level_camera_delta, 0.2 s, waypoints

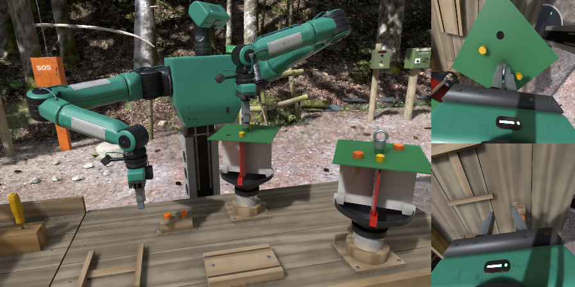R -254 437 831, 0 100 0, -17 0 99, 41. L 95 221 998, 1 100 0, -17 0 99, 6. Base. Camera 1368, -1 29 96, 100 4 0

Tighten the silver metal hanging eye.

R500499500500501500500 L500502500500536500495 B500500501
